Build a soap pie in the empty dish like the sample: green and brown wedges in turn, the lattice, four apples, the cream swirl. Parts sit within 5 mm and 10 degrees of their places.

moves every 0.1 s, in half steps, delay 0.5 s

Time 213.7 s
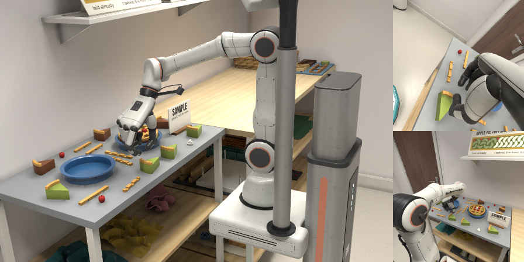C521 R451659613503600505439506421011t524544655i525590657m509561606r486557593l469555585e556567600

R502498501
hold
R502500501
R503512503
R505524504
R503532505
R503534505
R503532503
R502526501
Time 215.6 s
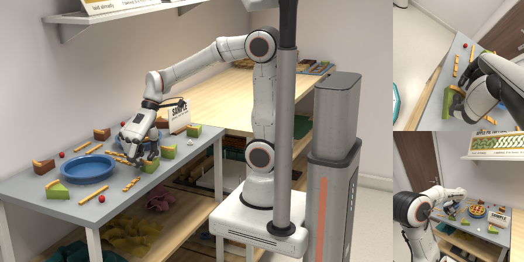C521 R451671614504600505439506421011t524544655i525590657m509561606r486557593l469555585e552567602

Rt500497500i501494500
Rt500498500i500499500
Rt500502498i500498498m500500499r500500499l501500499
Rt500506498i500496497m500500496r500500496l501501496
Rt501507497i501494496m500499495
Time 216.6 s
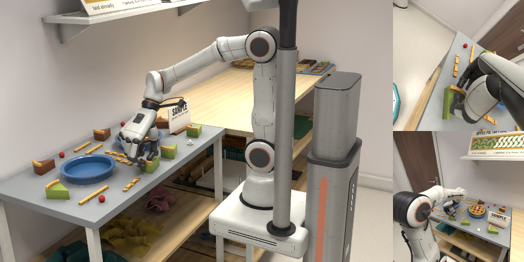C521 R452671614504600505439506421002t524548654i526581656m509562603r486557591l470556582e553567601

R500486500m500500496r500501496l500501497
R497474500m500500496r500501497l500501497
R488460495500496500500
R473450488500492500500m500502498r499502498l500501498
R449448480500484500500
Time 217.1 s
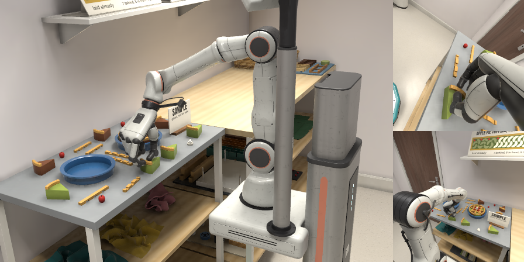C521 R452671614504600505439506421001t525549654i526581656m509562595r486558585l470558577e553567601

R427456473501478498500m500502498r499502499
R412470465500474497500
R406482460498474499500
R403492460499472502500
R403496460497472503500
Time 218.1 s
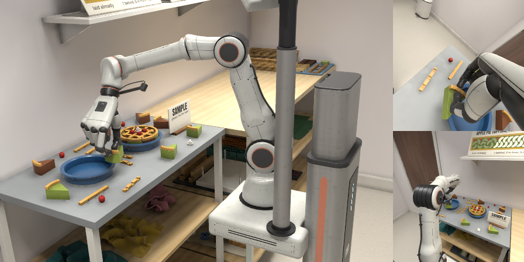C521 R422655602504600506465507406003t525549654i526581656m509564589r485561580l469560572e528572607

R472498490500492503500
R488496495
hold
hold
hold
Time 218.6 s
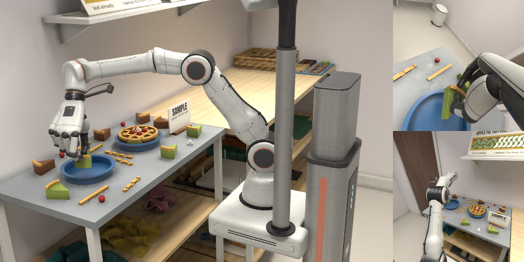C521 R401655593503600506486506401003t525549654i526581656m509564589r485561580l469560572e502585609

R505506507499498502500
R508514512497496503500
R508524512
R506528508
R503532505
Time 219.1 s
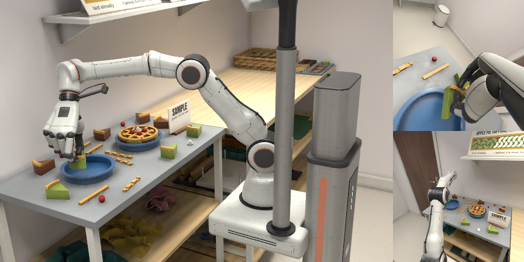C521 R398655592502600506489506401003t525549654i526581656m509564589r485561580l469560572e497588608

R502532504
R502526501
R503520500
R503514500
R503510500
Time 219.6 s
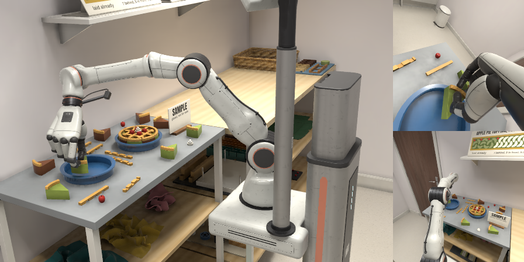C521 R399661595500600505490505401003t525549654i526581656m509564589r485561580l469560572e498588609

hold
hold
hold
hold
hold
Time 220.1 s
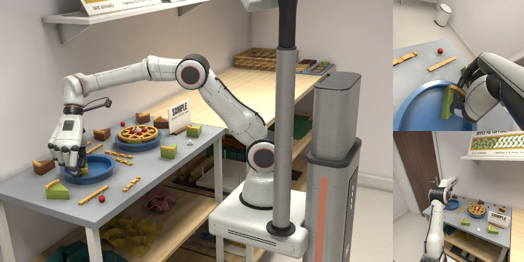C521 R398668595501600505490505401003t525549654i526581656m509564589r485561580l469560572e497589609

hold
R504496501t499507498
hold
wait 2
R503498500t501503498i501496498
Rt501500500i500499500
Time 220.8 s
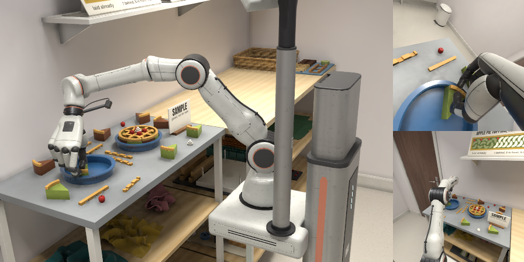C521 R398668595500600505490505401003t525549654i526581656m509564589r485561580l469560572e497589609

Rt500499500i500501500
Rt500499500i500502500
Rt500498500i500503500
Rt500497500i500503500
Rt500495500i499506500m500498506r500499502l501497503
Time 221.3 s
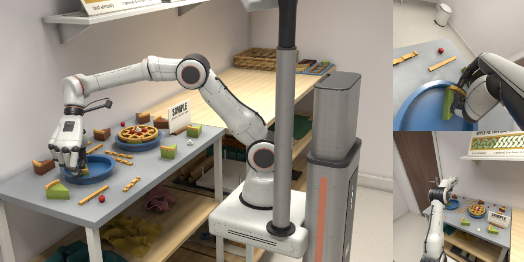C521 R399668595500600505490505401003t524548654i526581657m509564589r485561580l469560572e498589609

Rt500497500m500497510r500497509l500498504
Rt500499500m500497511r500499507l501497508
Rt500501500m500500509r500499503l501499505
Rm500501506r500500503
Rl501500502
Rm499501502r500500503l501500502
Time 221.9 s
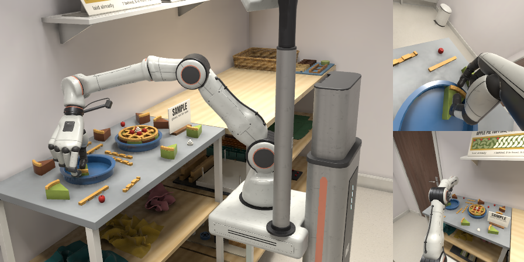C521 R399668594500600505490505401010t524543655i525587657m509562592r485560581l469558574e498588609

Rr500500503l500500502
Rm500500501r500500503l500500503
R502490501
R502476501r500499502
R493464505499504502500
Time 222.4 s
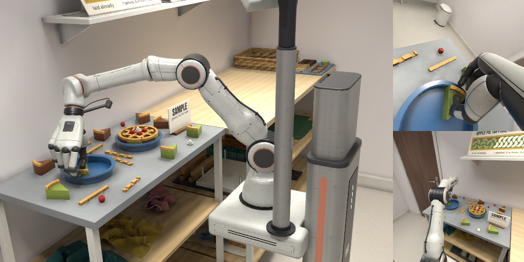C521 R399668594500600505490505401011t524544655i525589657m509562604r486558589l469556581e498589609

R480460512501510506500
R461470522501516508500l501499500
R442484529503524513500
R429498535504530514500
R426502535507534516500
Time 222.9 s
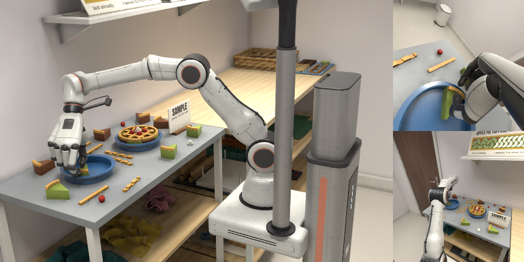C521 R398665595500600505490505401011t524544655i525589657m509562605r486557593l469556585e498588609

R425502537507534519500
R424500535507532519500
R424500535509532518500
R425500534510532516500
R432500529510528516500
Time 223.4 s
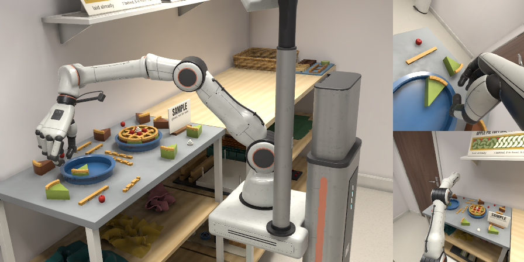C521 R383660602493599508469506405011t524544655i525589657m509562605r486557594l470555585e495591611

R443500525508524515500
R456498518508518512500
R470498514508512509500
R481500507505508507500
hold
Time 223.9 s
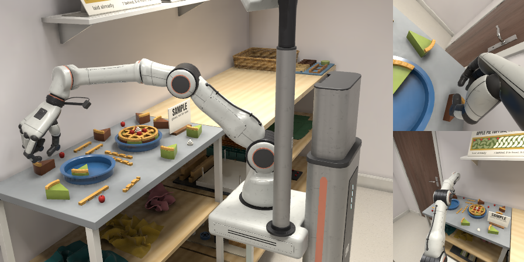C521 R362661612485597519441507419011t524544655i525589657m509562605r486557594l470555585e490597612

hold
hold
R503506505
R505516507502502501500
R506524508
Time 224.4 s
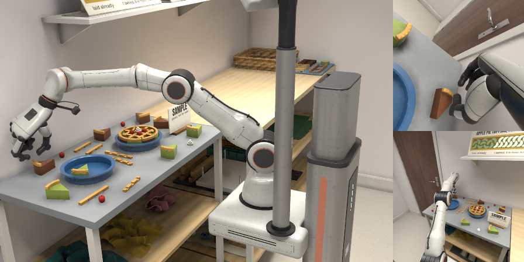C521 R353661616482595526430506428011t524544655i525589657m509562605r486557594l470555585e486601611

R503524505
R503522505
R503520503
R504514501
R503508500
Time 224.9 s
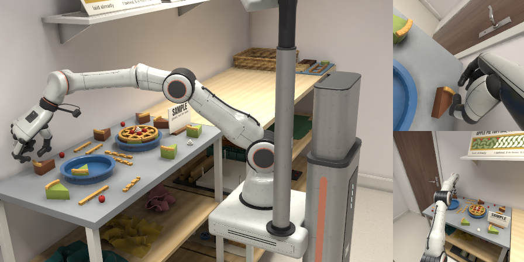C521 R353664617482595527430506429011t524544655i525589657m509562605r486557594l470555585e486600611

R503502500
hold
hold
Rt501500500
hold
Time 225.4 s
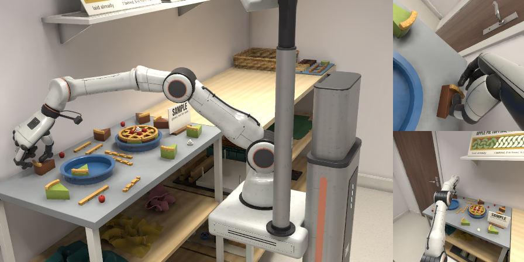C521 R353669618482595527430506429011t524544655i525589657m509562605r486557594l470555585e486600611

R503500500
hold
Rt501500501
R502500501
hold
Rt500502501i500497500
Rt500504500i501494499
Rt500504500
Rt500503500i500495500
Rt500498500i500495500
Ri500495500
Rt501499500i500499499
Rt501503500i500498499m500500499r500500499l500501499
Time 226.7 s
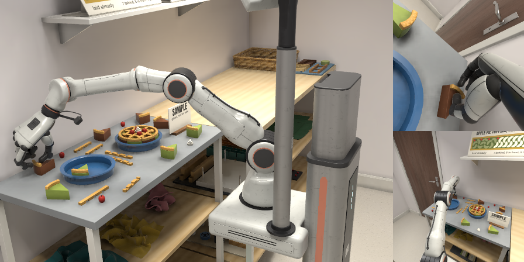C521 R353670618482595527430506429008t524545654i525587657m509562605r486557594l470555585e486600611

Rt502506499i501496498m500500496r500500496l501500496
Rt501507498i501494497m500499495r500500496l501501496
Rm500500495r500500496l501501496
Rt501507498i501493497m500500495r500500496l501501496
Rm500500496r500501496
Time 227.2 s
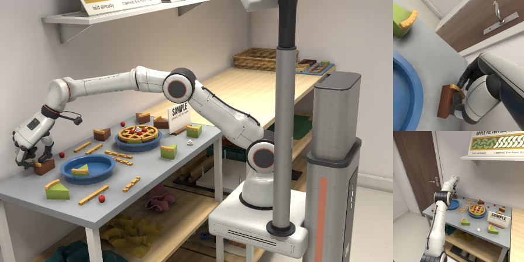C521 R353670617482595527430506429004t524546654i526581657m509562605r486557594l470555585e486600611

Rm500500496r500501496l500501497
Rm500500496r500501496l500501497
R503498500m500500496r500501496l500501497
R503488500m500501496r500501496l500501497
R506474499
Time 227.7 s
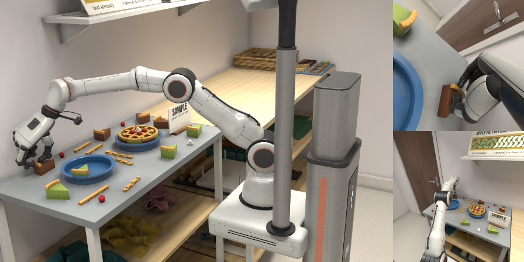C521 R353670618482595527430506429001t524548653i526580656m509562598r486557588l470557579e486600611

R515454494499502502500t501504499i501495498m500502498r499502498l500501498
R529444490499504502500i501496498m500502498
R552446478502506501500t501503499m500501500r499502500l501500500
R574454468503508500500l500500501
R587466461501508498500t501505498i501495497r500501500
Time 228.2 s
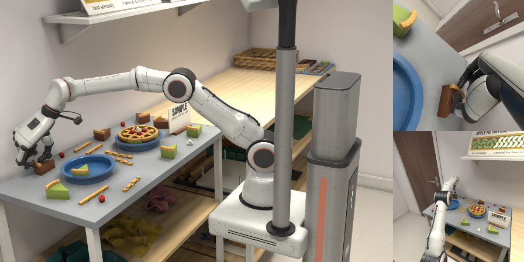C521 R353669617482595527430506429001t524548654i526580657m509562592r486558582l469558574e486600611

R590480461501508498500t500506497i501494497m500500499r500501499
R581490466500508497500t500507497l501500499
R568494471500506497500i501493497
R548496480500504497500
R533496486500504497500t501508497
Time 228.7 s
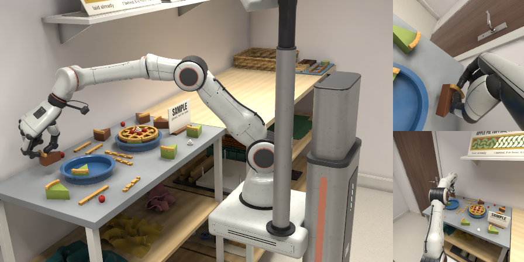C521 R363658613482594528427506432003t525548654i526580657m509564590r485560580l469559573e498588608

R516496493
hold
R503498503
hold
hold
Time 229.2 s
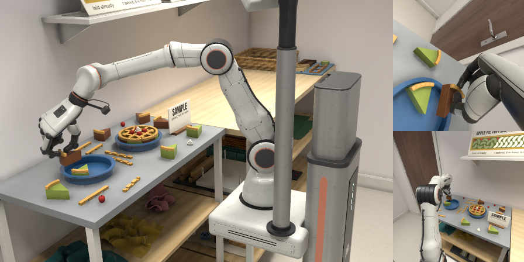C521 R382655604483594529423505437003t524548654i526580657m509564589r486561580l469559572e517575603

hold
hold
hold
hold
R503498500503496503500
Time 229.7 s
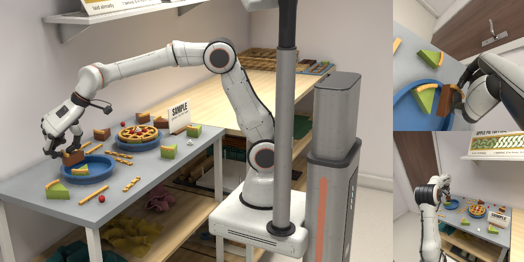C521 R384655603485594529422506438002t524549654i526580657m509564589r486561580l469559572e519575603

R505504497506494502500
R507516498504496501500
R508528499504498501500
R508534499
R508534499
R508530499
R505524497
R504516495
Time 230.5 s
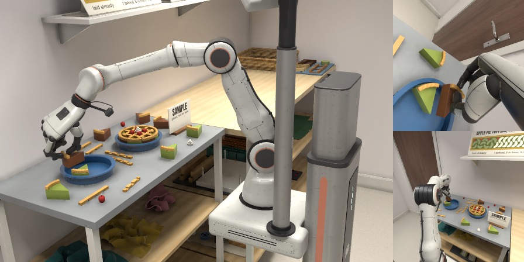C521 R385657603483594531424507436002t524549654i526580657m509564589r486561580l469559572e519575603

R503510497
hold
hold
hold
R503498503t500504499i501496498
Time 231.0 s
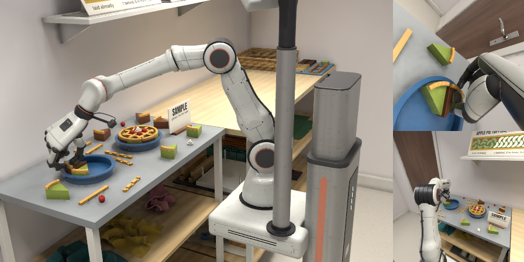C521 R386666603483593532424508436002t524549654i526580657m509564589r486561580l469559572e519575602

Rt499500500i500499500
R503498500t500499500i500501500
Rt501498500i500502500
Rt501498499i500502499
Rt500497499i499503499
